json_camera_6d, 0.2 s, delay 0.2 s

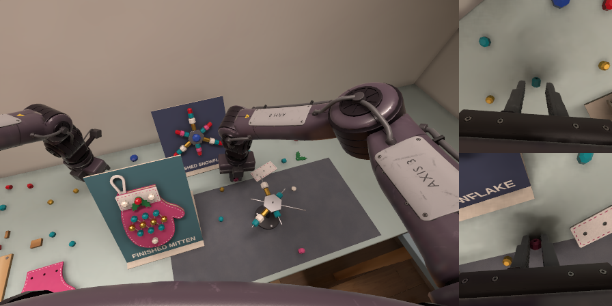R 22 86 789, 0 58 81, 99 -10 7, 17. L -423 91 748, 0 57 82, 95 27 -19, 32. Base. Head 2 54. Camera 1506, 0 -58 -82
{"right": {"position": [0.022, 0.086, 0.789], "rotation": [-0.124, -0.808, 0.576, 0.992, -0.101, 0.072], "gripper": 0.017}, "left": {"position": [-0.423, 0.091, 0.748], "rotation": [0.324, -0.774, 0.544, 0.946, 0.266, -0.185], "gripper": 0.032}, "base": [0.000, 0.000, 0.000], "head": [0.028, 0.949]}

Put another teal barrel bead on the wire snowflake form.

{"right": {"position": [0.042, 0.063, 0.747], "rotation": [-0.023, -0.813, 0.581, 1.000, -0.020, 0.012], "gripper": 0.000}, "left": {"position": [-0.423, 0.091, 0.748], "rotation": [0.324, -0.774, 0.544, 0.946, 0.266, -0.185], "gripper": 0.032}, "base": [0.000, 0.000, 0.000], "head": [0.027, 0.949]}
